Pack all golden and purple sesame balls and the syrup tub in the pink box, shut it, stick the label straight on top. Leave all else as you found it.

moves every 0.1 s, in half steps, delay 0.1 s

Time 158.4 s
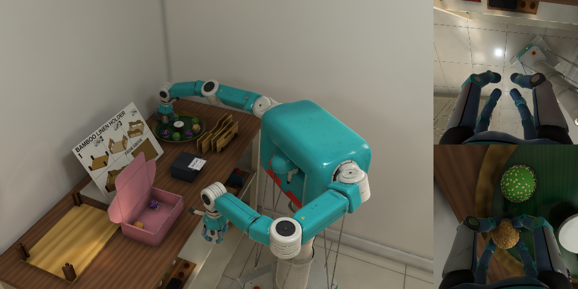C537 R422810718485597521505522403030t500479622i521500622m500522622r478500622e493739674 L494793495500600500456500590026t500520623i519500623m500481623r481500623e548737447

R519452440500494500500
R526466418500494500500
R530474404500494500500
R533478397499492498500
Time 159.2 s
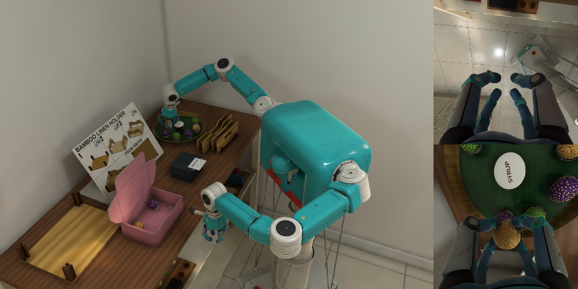C537 R432795683483596521513523404030t500479622i521500622m500522622r478500622e508716684 L494793495500600500456500590026t500520623i519500623m500481623r481500623e548737447

R531484391500494500500
R529484392500494500500
R529486392500494500500
R527484391501494502500
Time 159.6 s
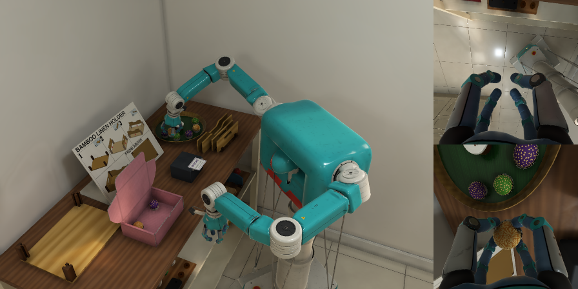C537 R438792660482596521517524404030t500479622i521500622m500522622r478500622e507715684 L494793495500600500456500590026t500520623i519500623m500481623r481500623e548737447

R525484391e464514477
R523486392500496500500e457512469
R521486391500494500500e450520461
R518488390500494500500e445526454
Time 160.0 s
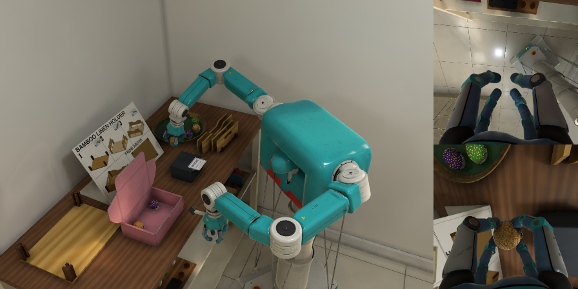C537 R444789637480596521520525405030t500479622i521500622m500522622r478500622e500717679 L494793495500600500456500590026t500520623i519500623m500481623r481500623e548737447

R516488390500496500500
R512488390503496501500
R507488389503494501500
R505490388
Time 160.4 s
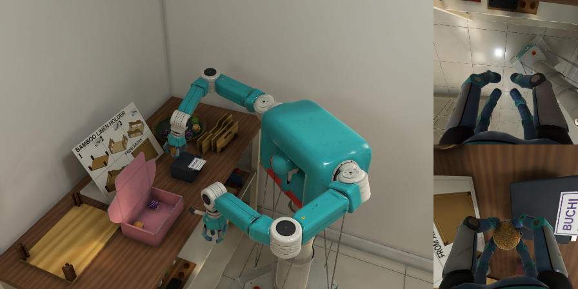C537 R446787616479595521523526406030t500479622i521500622m500522622r478500622e487723667 L494793495500600500456500590026t500520623i519500623m500481623r481500623e548737447

R501490389500496500500
R496490389500494500500
R490490389e463508401
R484490391500496500500
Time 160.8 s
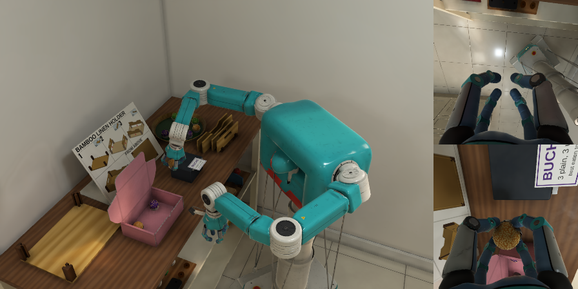C537 R446785589478595521527527407030t500479622i521500622m500522622r478500622e476728648 L494793495500600500456500590026t500520623i519500623m500481623r481500623e548737447

R478490391
R474490392500496500500
R467492395
R461492397
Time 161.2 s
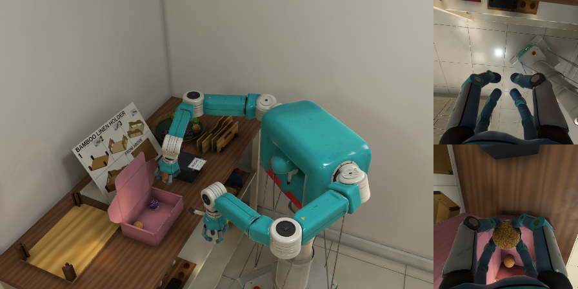C537 R442783565478595521529527408030t500479622i521500622m500522622r478500622e471730624 L494793495500600500456500590026t500520623i519500623m500481623r481500623e548737446

R457496403
R456502412
R463516437
R473530467
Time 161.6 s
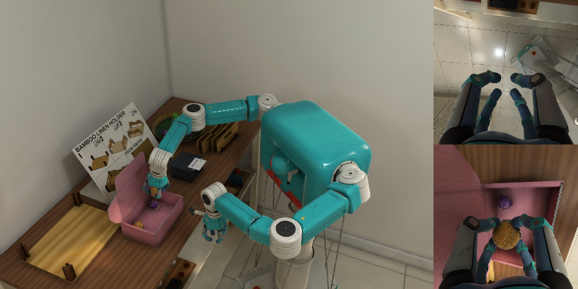C537 R432783544478595522529528408030t500479622i521500622m500522622r478500622e474731599 L494793495500600500456500590026t500520623i519500623m500481623r481500623e548737446

R484526491
hold
R501500502500498500500
R503498501
